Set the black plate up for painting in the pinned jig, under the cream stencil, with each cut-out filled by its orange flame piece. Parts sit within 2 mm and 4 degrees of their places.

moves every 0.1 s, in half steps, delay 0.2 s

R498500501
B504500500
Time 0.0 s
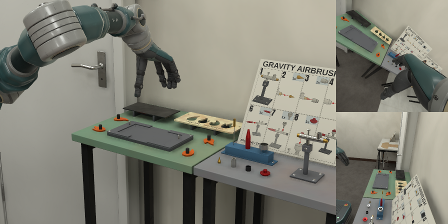C518 R483604613500600499563501578096t515488623i521606624m504606625r487607622l472604602e440547517

B513501500
R498500504 B525502500
B537503500
B545503500
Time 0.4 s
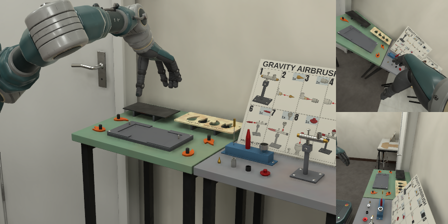C518 R485603614500600500563500578096t515488623i521606624m504606625r487607622l472604602e441547518

B550503500
B551503500
R497498499 B549503500
B543503500
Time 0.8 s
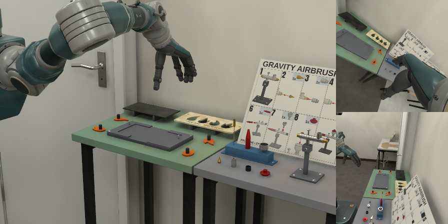C518 R497604632500600499563501578096t515488623i521606624m504606625r487607622l472604602e452547534

B534503500
B523502500
B511501500
hold
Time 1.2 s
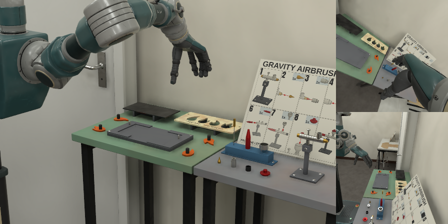C518 R508604647499600499563501578096t515488623i521606624m504606625r487607622l472604602e463547549

hold
hold
hold
hold
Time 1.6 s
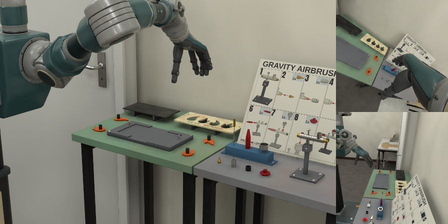C518 R508603647500600499563501578096t515488623i521606624m504606625r487607622l472604602e464547551

hold
hold
hold
Ri500501500
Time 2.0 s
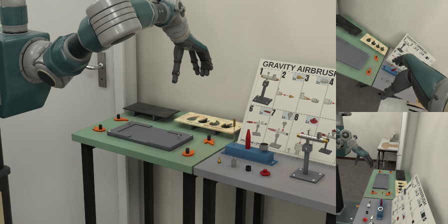C518 R508604648500600499563501578096t515488623i521606624m504606625r487607622l472604602e465547551

Rt500495498i500506497m500503498r500501500
Rt499488494i500512494m500510494r500506497l500503498
Rt499481489i500519488m500518489r500510494l500507495
Rt501481485i500520486m500518487r500519487l498515488
Rt499488490i500513489m500510491r500514489l498516486
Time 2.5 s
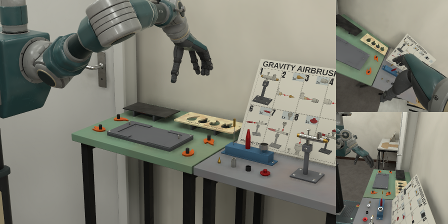C518 R508604647500600499563501578096t515480620i521611622m504613621r487610620l472605601e465547552

Rt501495494i500507492m500507493
Rt500498498r500507494
Rr500505496l499504495
Re504510495
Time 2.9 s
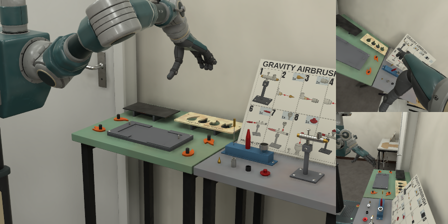C518 R508604647500600499563501578096t515464607i521629608m504628609r487626608l470622587e465547552

Re515534491
Re525556487
Re528562488
Re526560494
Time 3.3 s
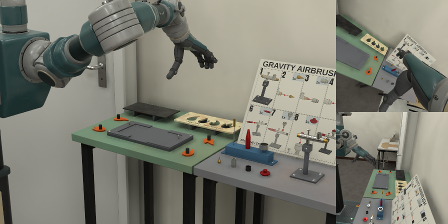C518 R508604647500600499563501578096t515464607i521629607m504630608r487631605l469624584e466550551

Re524554497
R497500502e522552498
Re522550501
Re518546503
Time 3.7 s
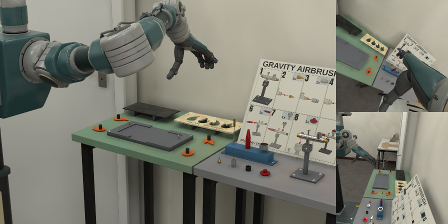C518 R508603647500600500563500578096t515464607i521630607m504630608r487631605l469624584e472563549

Re514536503
Re513532506
R494502506t500504503i500496504m500497504r500496503l502496505e514530508
R489510525t500510508i500491509m500491509r500491508l502491509
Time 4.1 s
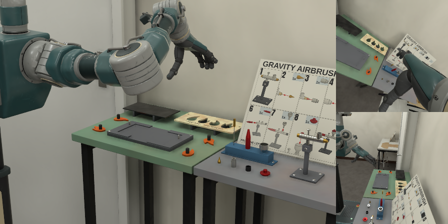C518 R508604647500600500563500578096t515464607i521630607m504630608r487631605l469624584e477573550

R483518550t500512509i500489510m500489510r500488510l502489511
R477530574498498501500t500510507i500487509m500487509r500488509l501491508
R473536591t500507504i500492505m500493504r500494504l500497503
R471538599500498500500t500504503i500495503m500495503r500495503l500498502
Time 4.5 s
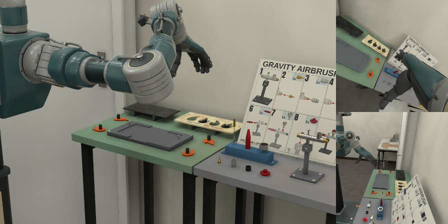C518 R506607655500600499563501578096t515474615i521620616m504621617r487620613l471615595e483580555

R471540599t500504502
R469540596500498500500t500497499i500497501m500498501e546552603
R468538594t500493495i500499500e534544603
R470536595t500499500
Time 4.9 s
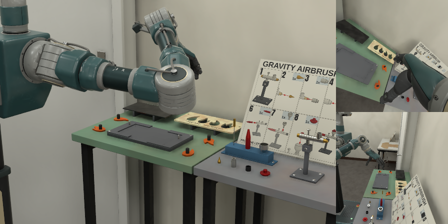C518 R500615676499600499562501579096t515480619i521613620m504614621r487614617l472611597e498593577

R470538595499498498500t500504501i500500501m500499500
R470540595t500511505i500496502m500497501
R470538595502498499500t500499499i500501500m500501500
R470538595502498499500t500498500r500501500
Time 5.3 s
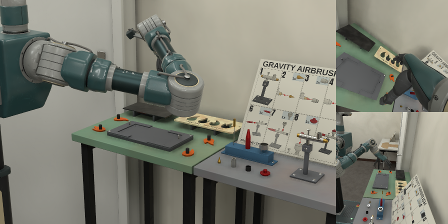C518 R494624697499600498561502579096t515479618i521612621m504613621r487614618l472611598e504603602

R469538593t500498500i500503499m500502500
R470538595502498499500
R470538595502498499500r500499500e481518581
R470538595502498499500t500501500e477514582
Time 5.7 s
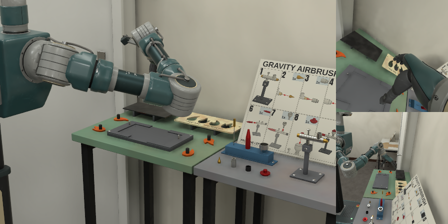C518 R488632718499600499560501580096t515480619i521613620m504614622r487615618l472611598e503610623

R472536594e471514580
R472538594502498499500
R472538594
R472538594502498499500
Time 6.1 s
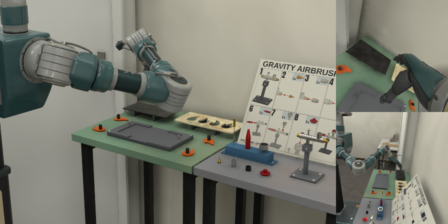C518 R482641739500600499559501581096t515481619i521613620m504614622r487613618l472611598e497614642

R473542591
R480554584502498499500
R489560567
R498552539
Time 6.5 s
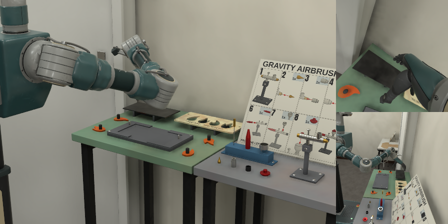C518 R476650759500600499558501582096t515481619i521613620m504614622r487613618l472611598e487616659

R502536515
R504518502
hold
hold
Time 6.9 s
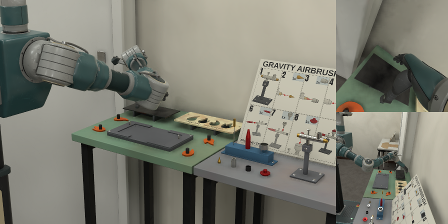C518 R475660767500600499557501582096t515481619i521613620m504614622r487613618l472611598e480620666

R497498499
hold
hold
R496498498
R495498499e503492501
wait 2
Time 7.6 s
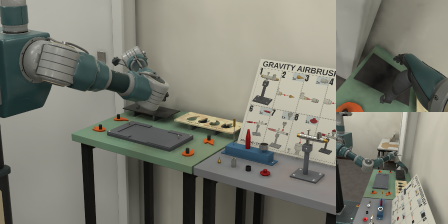C518 R476660767500600499557501582096t515481619i521613620m504614622r487613618l472611598e480620666

hold
Ri500497502m500497503r500497502
Rm500494502r500495502
R497498499m500493502r500495502
Ri500496502m500492502r500494502
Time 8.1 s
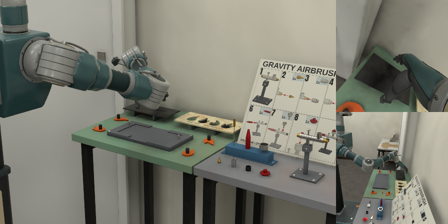C518 R475660767500600499557501582096t515481619i521613621m504613622r487613618l472611598e480619666

Ri500495502m500494501r500495502
hold
hold
hold
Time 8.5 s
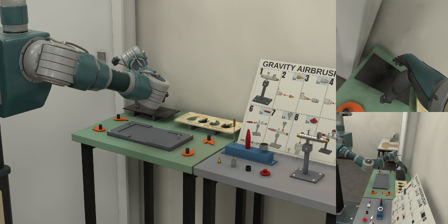C518 R475660767500600499557501582096t515481619i521608623m504604625r487606621l472611598e480619666

hold
R501512497
R505526497502500499500
R507528496
R505522497
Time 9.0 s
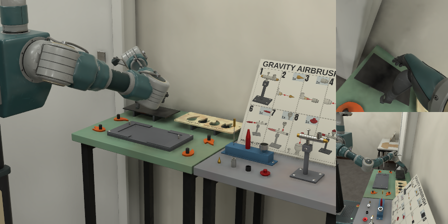C518 R475660767500600500557501582096t515481619i521606624m504602625r488604621l472611598e480619665

R499512498
R497504499
hold
hold
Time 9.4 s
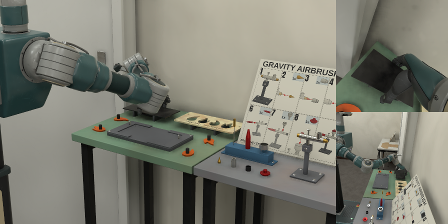C518 R477666766500600500557500582096t515481619i521606624m504602625r488604621l472611598e480622664

Rt500507503
Rt501512504
Rt501505502
Rt502506502
R497498499t502508502
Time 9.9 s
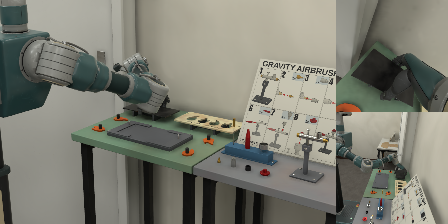C518 R477666766500600500557500582096t515489622i521606624m504602625r488604621l472611598e480622664

hold
Rt502509502
Rt502510502m500499501
Rt501511502i501497501m500497501
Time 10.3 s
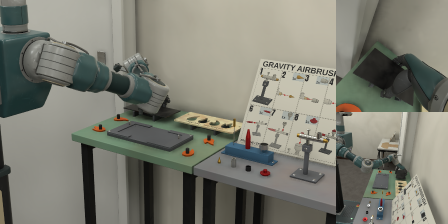C518 R477666766500600500557500582096t517492623i521607624m504604625r488604621l472611598e480622664

Rm500496502
Rm500494501
Rt500510501m500493500r500498501
hold
R497496499
R497492499i499497501m500499500r500499500
R497486499t500515501r500500499
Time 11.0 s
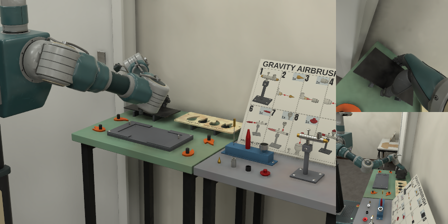C518 R477666766500600500557500582096t518494624i522607624m504603626r487605622l472611598e480622664

R497480499t500517501i499497501m500497500
R497476499t500518501i499497501m501495500
R496476500t499515501i500497501m501492501r500496501
R497484499t498510501i501497501m501492501r501494502
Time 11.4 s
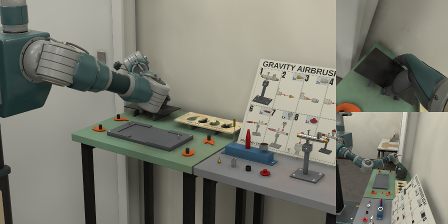C518 R477664766500600500557500582095t519497624i521610622m504606625r487607621l472611598e481621664

R497494499
hold
Rt497501501r500497501
R496498498t497503501i500497502r500496501
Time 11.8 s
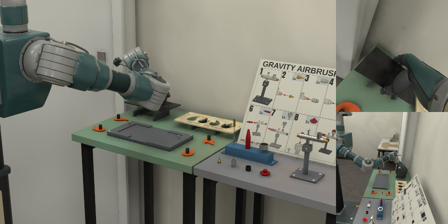C518 R477661766500600500557500582096t520497624i521610622m504606625r488606621l472611598e481620664

R496496489t498506502r499495502
R496494474i500497502m501494501
R497492453500498500500t500513502i500495502
R498490434t500512501m501494500r501498500
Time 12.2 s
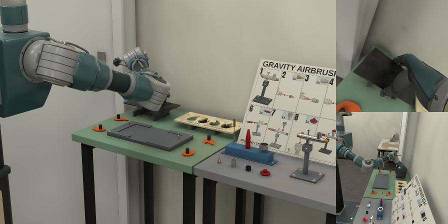C518 R477661765500600500557500582096t518493624i521608623m504603625r487604622l472611598e482620664

R498488427
R495490426499498503500e532502441
R495492426e531500439
R495492426e527500440
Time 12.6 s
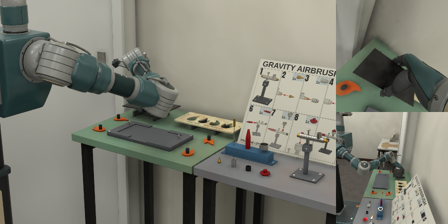C518 R477659752500600501557499582096t518493624i521607624m505602625r487603622l472611598e488622653

R495496426i499498500r500502499
R494498424497498502500i499497501r500503499
R495500426i499495501
R497504425i499496501r500501500
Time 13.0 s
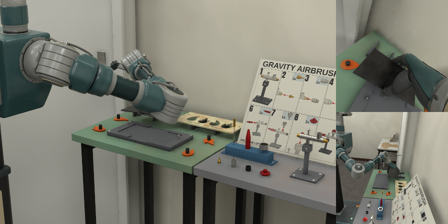C518 R477658738499600501556500583096t518493624i521607624m505602625r488603622l472611598e494623639

R497506425r500499500
R495508426498498501500i499499500
R495514426
R496516430
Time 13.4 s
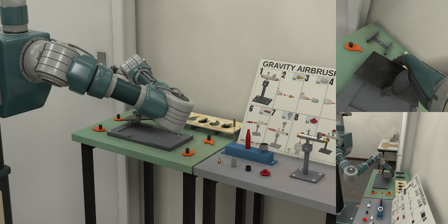C518 R477658719498600500555501583096t518494624i521606624m505602625r488606621l472611598e498623624

R496512451498500501500
R497506472e504488472
R497502488
hold
